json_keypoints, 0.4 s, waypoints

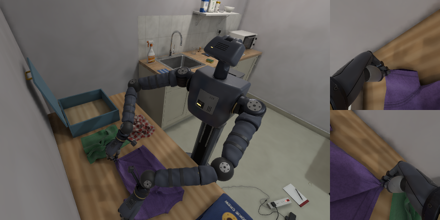R 609 -232 841, 1 0 -100, 100 -4 1, 0, tips 12 44 124, 22 50 126, 2 50 125, -13 47 122, -27 49 109. L 716 69 860, 1 0 -100, -100 -3 -1, 0, tips 13 -48 123, 22 -47 125, 3 -52 128, -12 -47 122, -27 -49 109. Base. Camera 831 328 1690, -58 -52 -62, -71 69 9
{"right": {"points": [607.8, -232.5, 961.4, 598.7, -231.7, 841.3, 618.7, -232.5, 841.5], "thumb": [11.5, 43.8, 124.0], "index": [22.2, 50.5, 125.7], "middle": [2.0, 49.8, 125.3], "ring": [-12.8, 47.0, 121.8], "little": [-27.4, 48.8, 108.9]}, "left": {"points": [714.9, 68.7, 979.5, 706.3, 68.8, 859.4, 726.3, 69.4, 859.7], "thumb": [12.8, -48.1, 123.1], "index": [21.7, -46.9, 124.6], "middle": [2.7, -52.1, 128.3], "ring": [-12.4, -46.9, 122.0], "little": [-27.2, -49.2, 109.2]}, "base": [0.0, 0.0, 0.000]}

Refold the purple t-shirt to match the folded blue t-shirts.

{"right": {"points": [590.8, -231.4, 971.4, 590.2, -231.2, 850.9, 610.2, -231.6, 852.5], "thumb": [21.2, 85.5, 98.1], "index": [17.6, 23.9, 111.9], "middle": [5.5, 37.0, 117.9], "ring": [-12.7, 47.6, 121.5], "little": [-28.0, 48.7, 108.8]}, "left": {"points": [685.3, 72.5, 1010.5, 685.3, 72.5, 890.1, 705.2, 72.9, 891.7], "thumb": [21.2, -86.3, 97.9], "index": [17.7, -24.9, 112.5], "middle": [5.7, -33.9, 118.1], "little": [-27.1, -49.7, 109.2]}, "base": [-0.1, 0.0, 0.000]}
